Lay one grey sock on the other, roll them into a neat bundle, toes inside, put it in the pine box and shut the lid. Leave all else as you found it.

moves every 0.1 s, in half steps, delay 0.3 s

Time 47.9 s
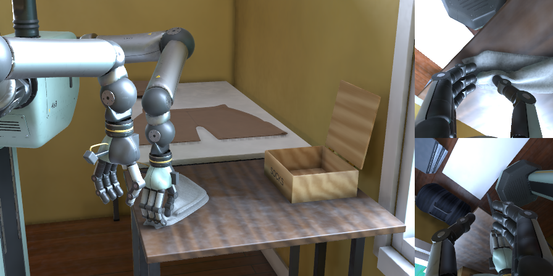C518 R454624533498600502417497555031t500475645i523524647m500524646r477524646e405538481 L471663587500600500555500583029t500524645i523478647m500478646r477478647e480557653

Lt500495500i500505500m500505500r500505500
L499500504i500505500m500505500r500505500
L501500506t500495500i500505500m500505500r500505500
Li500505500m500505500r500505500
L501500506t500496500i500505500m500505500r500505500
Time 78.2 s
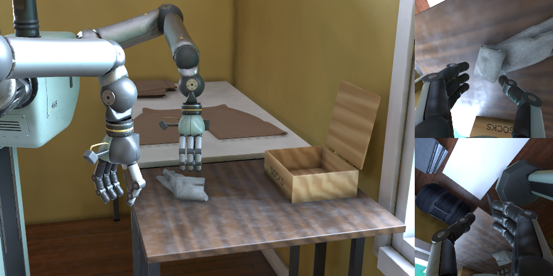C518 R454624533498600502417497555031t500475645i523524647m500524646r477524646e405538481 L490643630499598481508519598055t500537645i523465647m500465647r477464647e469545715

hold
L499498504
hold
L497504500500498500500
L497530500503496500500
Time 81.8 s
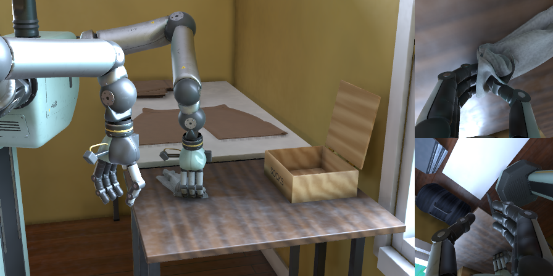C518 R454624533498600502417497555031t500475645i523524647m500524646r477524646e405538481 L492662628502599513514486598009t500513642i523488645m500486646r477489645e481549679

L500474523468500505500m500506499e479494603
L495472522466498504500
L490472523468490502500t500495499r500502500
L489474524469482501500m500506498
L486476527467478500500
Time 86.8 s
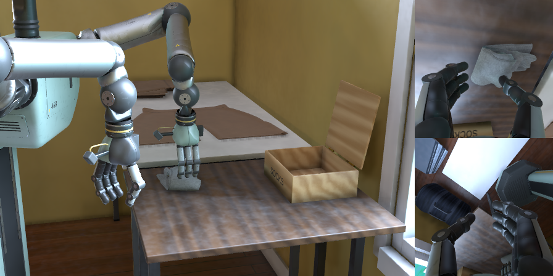C518 R454624533498600502417497555031t500475645i523524647m500524646r477524646e405538481 L484650641497599513478487597055t500537645i523464647m500464647r477464647e476543697

L499534502
L497532500t500498500i500502500m500502500r500502500
L498518503t500494500i500505500m500506500r500505500
L498508506t500491500i500509500m500509500r500509500
L498506509498500499500t500488500i500511500m500511500r500511500
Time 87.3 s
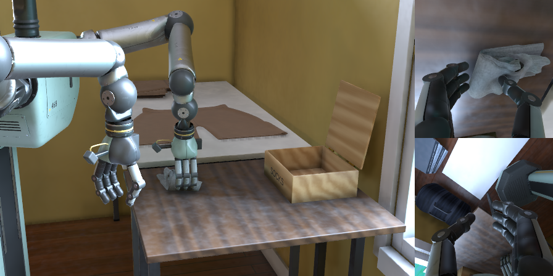C518 R454624533498600502417497555031t500475645i523524647m500524646r477524646e405538481 L483660642497599514481486597054t500536645i523464647m500465647r477465647e478550695

L498506509t500495500i500512500m500512500r500512500
L498506509t500502500i500512500m500512500r500512500
Li500512500m500512500r500513500
L498508509t500497499i500501499m500501499r500501499
L497508510t500491499i500500499m500501499r500501499
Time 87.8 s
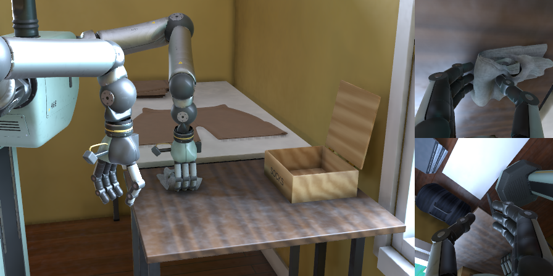C518 R454624533498600502417497555031t500475645i523524647m500524646r477524646e405538481 L483661643497599514481485597038t500531645i523475647m500475647r477475647e479551695

L496506512t500486498i500501498m500502498r500501498
L497506510t500487498i500503499r500504499
L498508509m500504499r500504499
L499508507i500503499m500503499
L498508506t500492498m500503499r500503499
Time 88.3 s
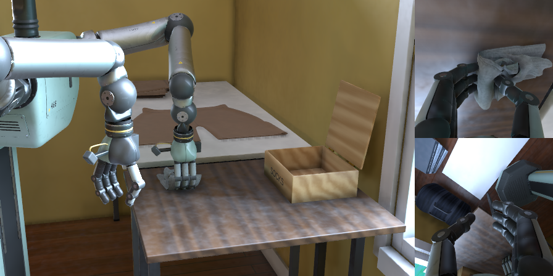C518 R454624533498600502417497555031t500475645i523524647m500524646r477524646e405538481 L483662644497599514481485597027t500528644i523482646m500482646r477482646e478551696

L497508508t500493499m500503499
L498508509i500502500
L498510509
L498510509i500503500m500503500r500502500
L497510508t500495500
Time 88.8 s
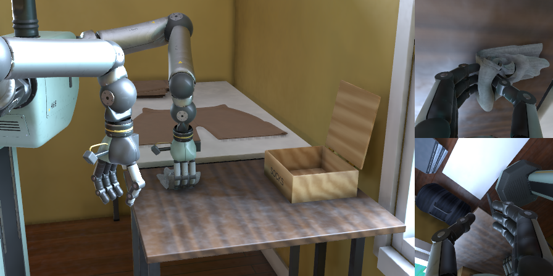C518 R454624533498600502417497555031t500475645i523524647m500524646r477524646e405538481 L483662646497599514481486597019t500522642i523485645m500485645r477485645e478551698

L497510508m500503500r500503500
Lt500495500
Li500503499m500504499r500504499
L499510502
L502506484493500499500t500495499i500504499
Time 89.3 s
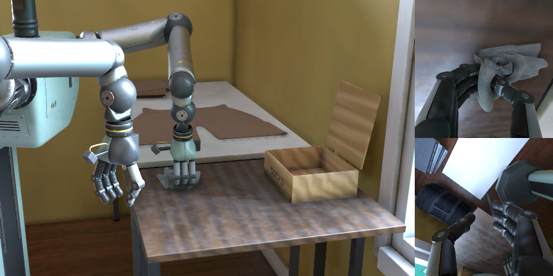C518 R454624533498600502417497555031t500475645i523524647m500524646r477524646e405538481 L482662647497599514481486597015t500518642i523486645m500486646r477486645e478551699

L506504464488500498500m500504499e503502490
L507502452485500496500
L508498448485500496500i500502500
L506494457484500498500
L502490471482500496500
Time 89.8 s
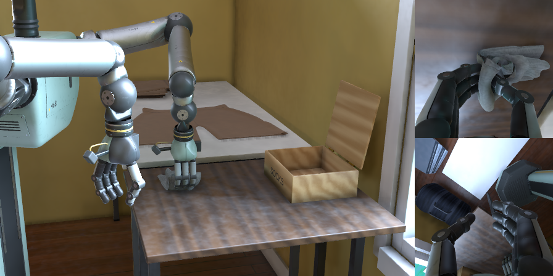C518 R454624533498600502417497555031t500475645i523524647m500524646r477524646e405538481 L483661642498600510481490598014t500519643i523488645m500488645r477487645e478551698

L495484493475496493500t500494499r500503500
L489478514465492490500m500504499
L484472533459490491500i500502499r500504499
L482470542459490491500t500495499i500503500m500505499
L481474546460490489500t500495499r500504499
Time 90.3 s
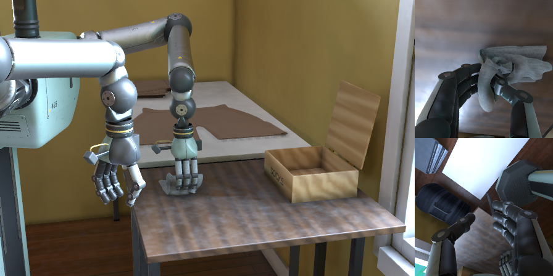C518 R454624533498600502417497555031t500475645i523524647m500524646r477524646e405538481 L484658634502600492479508597012t500517643i523489645m500487646r477487646e477552702

L480480548460488489500
L478490554460486489500t500494498i500503499m500506498r500504499
L477500555460484486500i500503499
L475510554461480485500t500494498m500507498r500504499
L477514551464480484500i500503499
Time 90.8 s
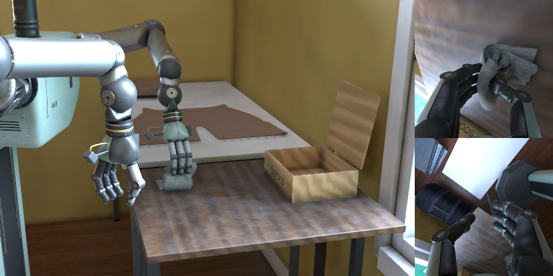C518 R454624533498600502417497555031t500475645i523524647m500524646r477524646e405538481 L480652645514589457472545585011t500516643i523490646m500487646r477489646e453561740

L484514543470486486500
L487514533479494488500t500494498i500503499
L489514524483496489500
L489514517485496493500e472494506
L494506508491498495500t500497500i500499500m500503499r500500499
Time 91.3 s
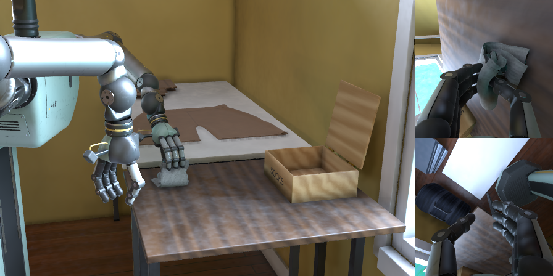C518 R453624534498600502417497555031t500475645i523524647m500524646r477524646e405538481 L475654657531570436468571563010t500516643i523491645m500488647r477490646e412574760

L497500500t500502501i500494501m500497500r500494501
L500494497t500506502i500490501m500493500r500490501
L500494497i500490501m500493500r500490501
L500496497t500506501m500494499
L498496499i500497500r500497500
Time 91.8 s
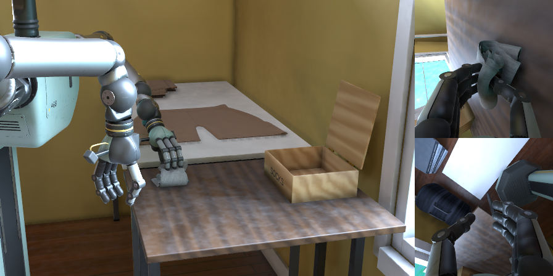C518 R454624533498600502417497555031t500475645i523524647m500524646r477524646e405538481 L474656660537561430471579554013t500517644i523488646m500486647r477487646e404573761

L494490508t500501500m500499500
L488482518
L487478520m500501500
L489476514503500502500t500502500i500498500m500499500r500498500
L496470502518500512500t500505500i500494500m500495500r500495500
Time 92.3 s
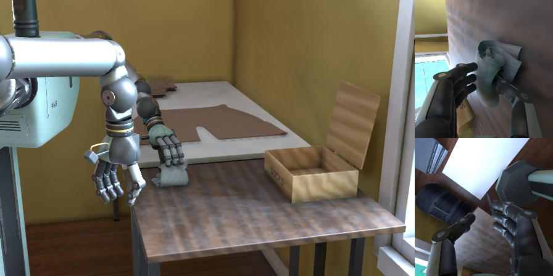C518 R454624533498600502417497555031t500475645i523524647m500524646r477524646e405538481 L473654661537561430471579554026t500523645i523480647m500479647r477480647e403573761

L502466491535500520500t500509500i500491500m500491500r500491500
L504472488536500519500t500511500i500489500m500489500r500489500
L507480491527500514500t500512500i500488500m500488500r500488500
L506484492521500512500t500513500i500488500m500488500r500488500
L503484492521500512500t500513500i500488500m500488500r500488500
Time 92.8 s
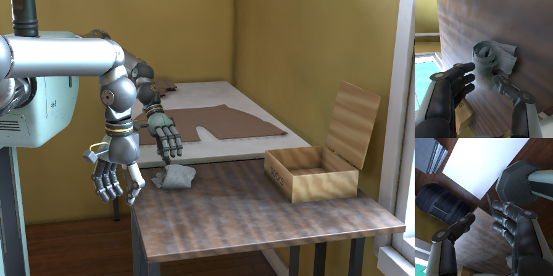C518 R454624533498600502417497555031t500475645i523524647m500524646r477524646e405538481 L472647663530575441465566566036t500527645i523474647m500474647r477474647e402572761

Re503500502 L503484490521500512500t500513500i500488500m500488500r500488500e585502476
L505482481527500514500t500513500i500488500m500488500r500488500e615510458
L507482472534500519500t500513500i500488500m500488500r500488500
L516480467538500520500t500513500i500488500m500487500r500488500e662482409
L516482467539500521500t500510500i500491500r500490500e650456391
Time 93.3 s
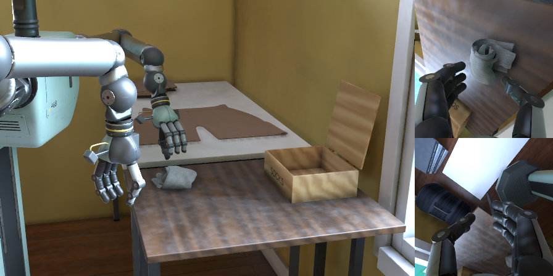C518 R454624533498600502417497555031t500475645i523524647m500524646r477524646e405538481 L474644661523587457459549577066t500543645i523458647m500459647r477458647e422571758

L512484469539502521500e626426383
L511486473538502520500e597406381
L508488483527500511500e557430418
Le520474465
L498498503
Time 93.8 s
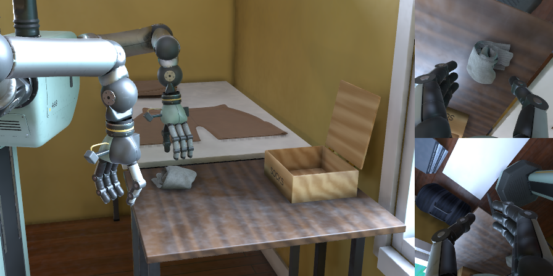C518 R454624533498600502417497555031t500475645i523524647m500524646r477524646e405538481 L477640654503600491454509588098t500558645i523443647m500443647r477442647e460563734

hold
L499502502t500498500
L499510492502504501500t500495500i500504500m500504500r500504500e509492482
L500520484506510502500t500491500i500507500m500507500r500507500e520484462
L501526480508512503500t500489500i500510500m500510500r500510500e524478450
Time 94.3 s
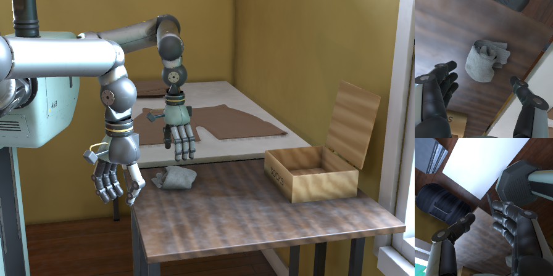C518 R454624533498600502417497555031t500475645i523524647m500524646r477524646e405538481 L478639653500600500453500588099t500559645i523443647m500443647r477442647e467554723

L501526480508512503500i500511500m500511500r500511500e523478449
L499526482508514503500i500511500m500511500r500511500e521478448
L499526482508514503500t500496500i500511500m500511500r500511500e520478442
L498528483508512503500t500495500i500505500m500505500r500510500e519480441
L500528484508512503500t500493500i500505500m500505500r500505500e516484444
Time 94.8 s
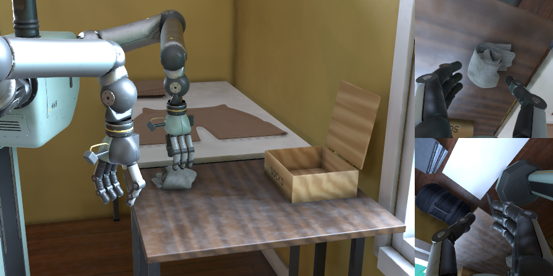C518 R454624533498600502417497555031t500475645i523524647m500524646r477524646e405538481 L478645648498600506462493592078t500549645i523453647m500453647r477453647e471550714

L500528490506508502500t500492500i500504500m500504500r500504500e514498460
L498530496t500502500i500502500m500502500r500501500e512512479
L497534500t500497499i500505499m500505499r500506499
L499536502i500501500m500501500r500501500
L499534502t500496500
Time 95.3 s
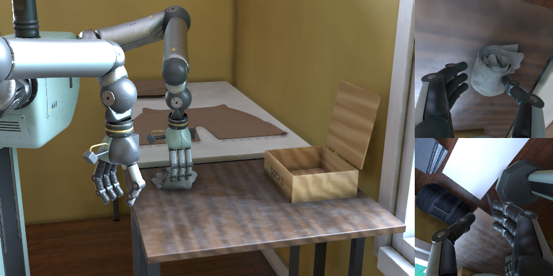C518 R454624533498600502417497555031t500475645i523524647m500524646r477524646e405538481 L478653644495599513471486595062t500542646i523463647m500462647r477463647e476546700

L499532502t500499500i500501500m500501500r500501500
L498520503t500496500i500504500m500504500r500504500
L498508506t500497500i500503500m500503500r500503500
L497502508t500494500i500505500m500505500r500505500
L497502508t500491500i500508500m500508500r500507500
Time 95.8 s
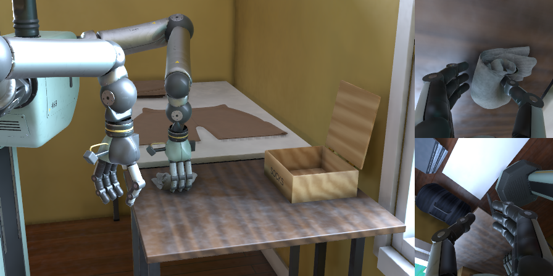C518 R454624533498600502417497555031t500475645i523524647m500524646r477524646e405538481 L478662644495599513471486595058t500540645i523465647m500464647r477465647e478552698

L497504508t500489500i500510500m500510500r500510500
L497504508t500488500i500512500m500512500r500512500
L497504508t500498500i500512500m500512500r500512500
L498504506t500502500i500512500m500512500r500512500
L498504506t500496499i500501499m500501499r500501499
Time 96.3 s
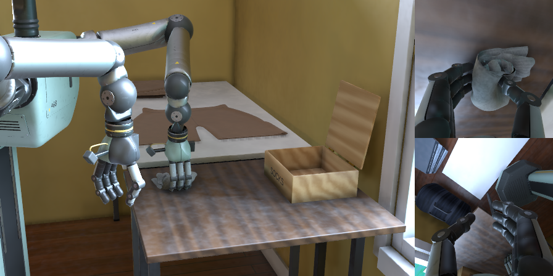C518 R454624533498600502417497555031t500475645i523524647m500524646r477524646e405538481 L478662646495599514471486595045t500535645i523473647m500472647r477473647e478552699

L497504508t500490499i500501499m500501499r500502499
L495504509t500485497i500502498m500502498r500503498
L495506509
L497506508t500489498
L497506508i500503499m500504499r500503499
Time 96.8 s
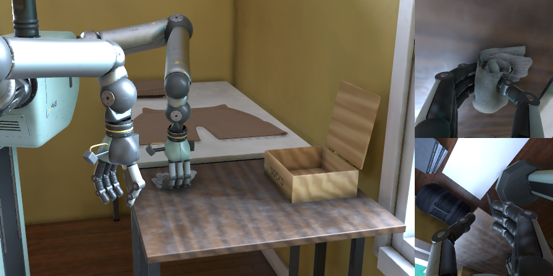C518 R454624533498600502417497555031t500475645i523524647m500524646r477524646e405538481 L477662647495599514471485595030t500530644i523483646m500482646r477483646e478552700

L497504508t500492499r500503499
L497504508m500504499
L497506508i500503499m500504499
L497506508t500494499i500504500m500505499r500503500
L495506506
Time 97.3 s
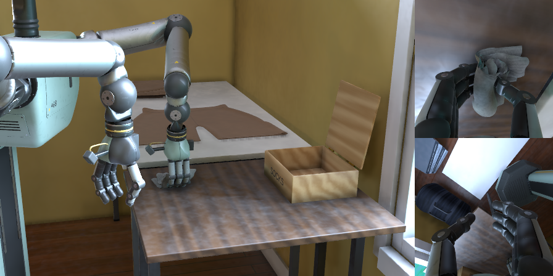C518 R454624533498600502417497555031t500475645i523524647m500524646r477524646e405538481 L477662649495599514471486595020t500522643i523485645m500484646r477486645e477553702

L496506505
Lt500494499i500504499m500505499r500504499
L499506502
L512504484494500498500i500504499m500506499
L529500464490500497500e504502488
L537496450485500496500r500503499e504498485
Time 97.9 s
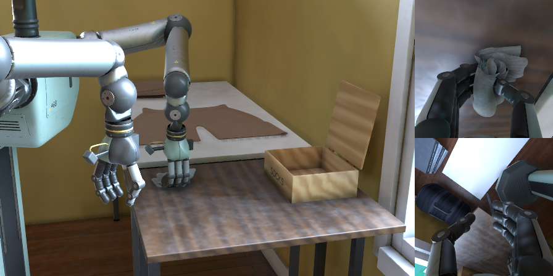C518 R454624533498600502417497555031t500475645i523524647m500524646r477524646e405538481 L477662649496599513471486595018t500520643i523486646m500484646r477487646e477553703

L538496449487500494500t500493498i500503499r500503499
L534492458487500494500i500503499
L525488469485500496500t500492498r500503499
L510480487476498491500
L497474508466494488500i500503499
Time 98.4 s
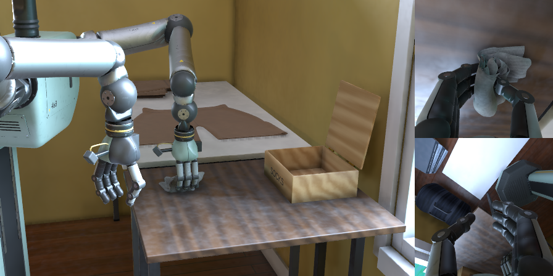C518 R454624533498600502417497555031t500475645i523524647m500524646r477524646e405538481 L485661639498600505471495596017t500520643i523488646m500486646r477488645e478552699

L485470526460494486500m500506498r500503499
L477468535460494486500i500504499
L475470539461494485500r500504499
L473476540463494486500
L469488542463492486500
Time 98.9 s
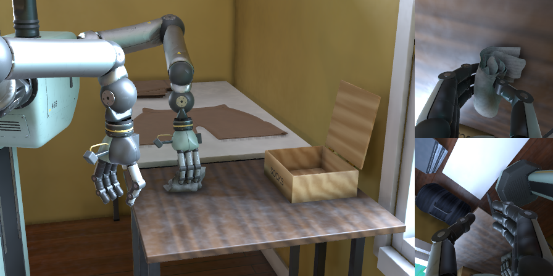C518 R454624533498600502417497555031t500475645i523524647m500524646r477524646e405538481 L485655638507597478468523592015t500519643i523488646m500486646r477489645e470554717

L468498544461490485500t500493498
L465508544460488483500
L466512542462488483500
L473514537470492486500
L482514529479496488500m500507498
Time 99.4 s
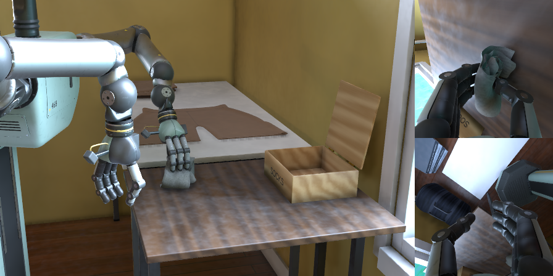C518 R454624533498600502417497555031t500475645i523524647m500524646r477524646e405538481 L478651648523582447467558575015t500518643i523489646m500486646r477490645e438567751

L488514521482498491500i500504499
L490514515483498492500
L493508509489498494500t500496499i500501499m500504498r500500499
L498500503t500500501i500496501m500499500r500495501
L500496497t500503502i500492501m500495500r500491501
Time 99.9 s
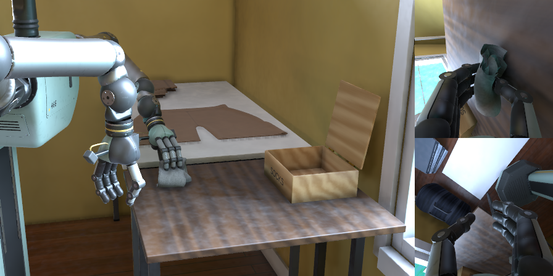C518 R454624533498600502417497555031t500475645i523524647m500524646r477524646e405538481 L473655656534564431471577557014t500518643i523489646m500486647r477490645e409574761

L501494496t500503502i500492501m500495500r500491501
L500494497t500503501i500493500m500496500r500493501
L498494499r500497500
L495490509i500499499m500499499e490494503
L492484519i500501500r500501500
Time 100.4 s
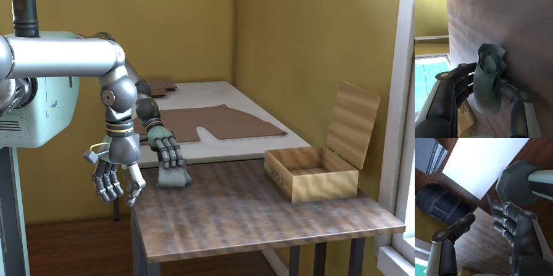C518 R454624533498600502417497555031t500475645i523524647m500524646r477524646e405538481 L473655656536561429472579554023t500521645i523481647m500480647r477481647e406574761

L491480521m500501500
L496476515502500501500t500502500i500499500m500499500r500499500
L506472502517500511500t500506500i500495500m500496500r500495500
L513468490537502521500t500510499i500492500m500493500r500491500
L521466481549502526500t500514499i500489500m500490500r500489500
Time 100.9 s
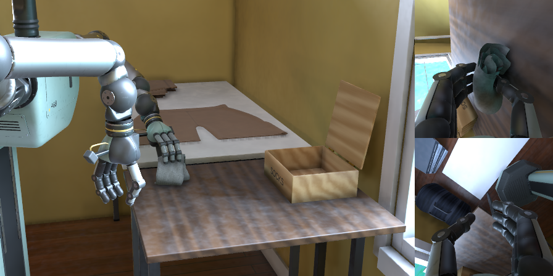C518 R454624533498600502417497555031t500475645i523524647m500524646r477524646e405538481 L472651660536561430472579554027t500523645i523479647m500478647r477480647e400573762

L523466477551500525500t500514499i500488500m500489500r500488500
L523472475548500523500t500511500i500488500m500488500r500488500
L517478472544500522500t500510500i500488500m500488500r500488500
L512484472541500519500t500510500i500488500m500487500r500488500e648442400
L511488470541500519500t500511500i500488500m500487500r500488500e632432385
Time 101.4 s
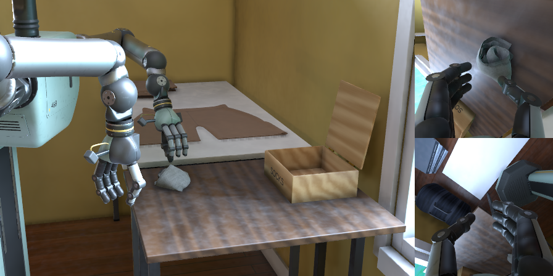C518 R454624533497600502417497555031t500475645i523524647m500524646r477524646e405538481 L476644657521587456460549578052t500537645i523467647m500468647r477468647e424570757

L510492472541500519500t500512500i500488500m500488500r500487500e612424374
L508494473538500520500t500513500i500488500m500488500r500487500e587424375
L506494482526500513500t500512500i500488500m500489500r500488500e551448413
L502496494t500509500e517480465
hold
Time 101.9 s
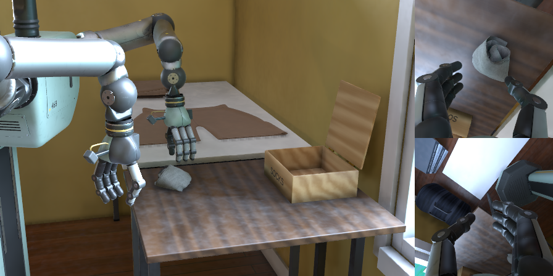C518 R454624533498600502417497555031t500475645i523524647m500524646r477524646e405538481 L480641651504600492455509589084t500551645i523450647m500450647r477450647e461554730

hold
hold
L494506501500512500500e500492500
L489510504498524499500t500504500i500496500m500496500r500496500e495484496
L487512507498530499500t500508500i500493500m500492500r500493500e495490503
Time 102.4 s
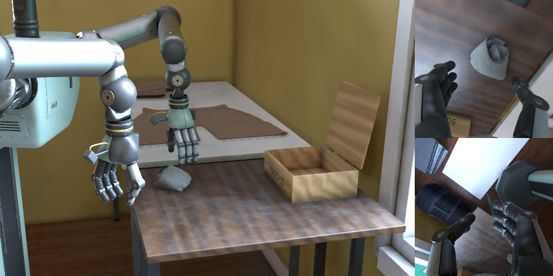C518 R454624533498600502417497555031t500475645i523524647m500524646r477524646e405538481 L480641650500600500455500589102t500561645i523440647m500441647r477440647e467547719

L485512509498530499500t500509500i500491500m500491500r500491500e495500509
L488512508498528499500
L489512507498528499500
L488514506498528499500
L488518506498528499500
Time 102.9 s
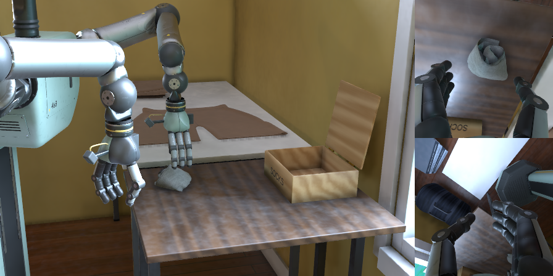C518 R454624533498600502417497555031t500475645i523524647m500524646r477524646e405538481 L478644651500600499476501597118t500569645i523432647m500432647r477432647e466545720

L491522505500516500500
L493528502500506500500
L494534501
L494536501
L493536502
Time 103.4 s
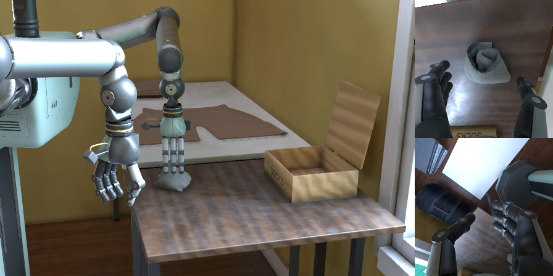C518 R454624533498600502417497555031t500475645i523524647m500524646r477524646e405538481 L476649652500600498496502600122t500571645i523431647m500431647r477430647e466548721

L496536502
L496536502
L494534501
L497520500
hold
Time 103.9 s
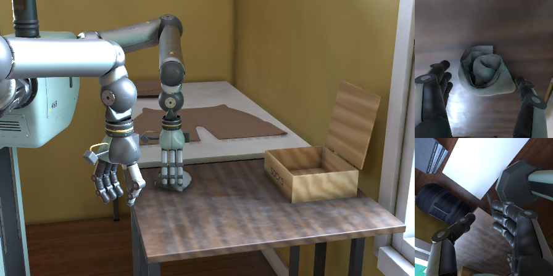C518 R454624533498600502417497555031t500475645i523524647m500524646r477524646e405538481 L475659652500600498497502600122t500571645i523431647m500431647r477430647e469554720

hold
Lt500498500m500501500
Lt500494500i500504500m500504500r500504500
Lt500491500i500508500m500508500r500508500
Lt500489500i500510500m500510500r500510500
Li500510499m500511499r500510499
Lt500493499i500510499m500510499r500510499
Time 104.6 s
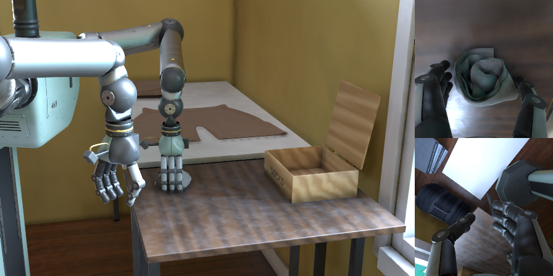C518 R454624533498600502417497555031t500475645i523524647m500524646r477524646e405538481 L474663652500600498497502600119t500569645i523431647m500432647r477431647e470558720

Lt500495500i500510500m500511500r500510500
Lt500495500i500511500m500511500r500511500
Lt500494500i500511500m500512500r500511500
Lt500492500i500512500m500512500r500512500
Lt500491500i500511500m500512500r500511500
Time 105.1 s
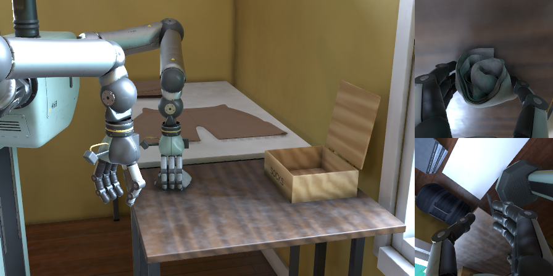C518 R454624533498600502417497555031t500475645i523524647m500524646r477524646e405538481 L474663652500600498497502600092t500557645i523447646m500448646r477447647e470558720

Lt500490500i500512500m500512500r500512500
Lt500490500i500511500m500506500r500512500
Lt500490500i500505500m500505500r500505500
Lt500490500i500505500m500504500r500505500
Lt500490500
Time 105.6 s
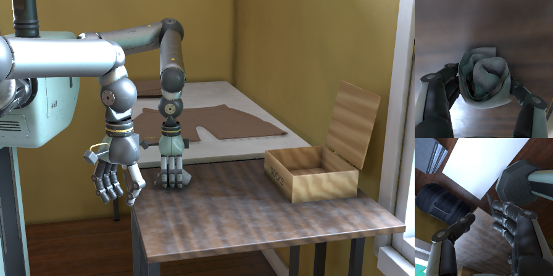C518 R454624533498600502417497555031t500475645i523524647m500524646r477524646e405538481 L474663652500600498497502600066t500549645i523463647m500464647r477462647e470558720

Lt500497500i500501500m500501500r500501500
Lt500496499i500504499m500504499r500504499
Lt500492498i500507499m500507499r500507499
Lt500489498i500508499m500508499r500508499
Lt500490498i500507499r500507499
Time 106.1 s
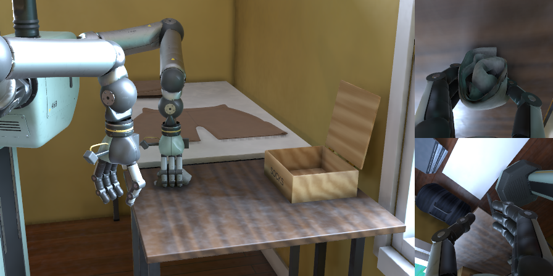C518 R454624533498600502417497555031t500475645i523524647m500524646r477524646e405538481 L474663652500600498497502600049t500537645i523470647m500470647r477470647e470558720

Lt500492498i500506499m500506499r500506499
Lt500496500m500504500
L499490502t500499500i500503500r500503500
L502480501t500501501
L504476501i500501501r500501501
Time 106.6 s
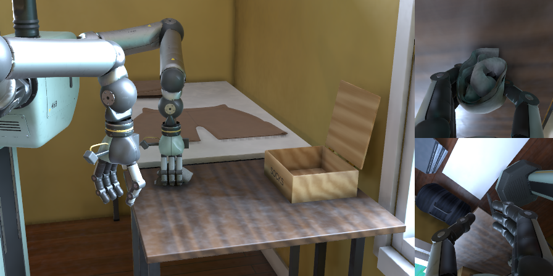C518 R454624533498600502417497555031t500475645i523524647m500524646r477524646e405538481 L474663652500600498497502600032t500527643i523479645m500478646r477479645e470558720

L504474501t500501501
L507470501
L513464500
L521456499
L531446499
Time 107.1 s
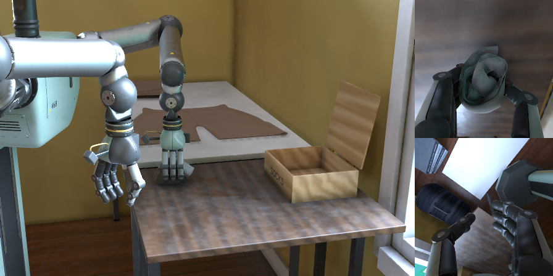C518 R454624533498600502417497555031t500475645i523524647m500524646r477524646e405538481 L475657652500600498497502600031t500528644i523480646m500480646r477480646e469555721

L541436499t500501500
L547430499e492450488
L545430498e490440484
L542434498e491450483
L527458498
